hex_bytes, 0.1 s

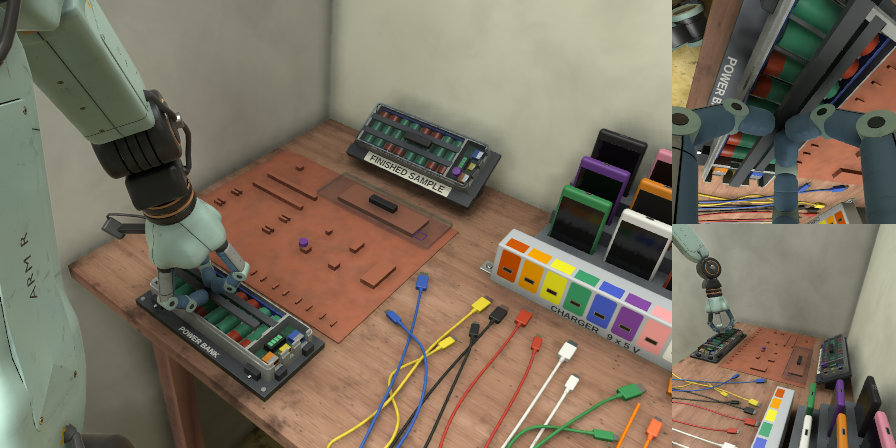R -137 559 563, 20 97 12, 63 -22 75, 7, tips 0 -16 133, 8 6 132, -6 5 133. Camera 608, 2 62 78, 100 -4 0

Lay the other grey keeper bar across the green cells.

7FF7F7801800800800FFF800800800800800800800800800
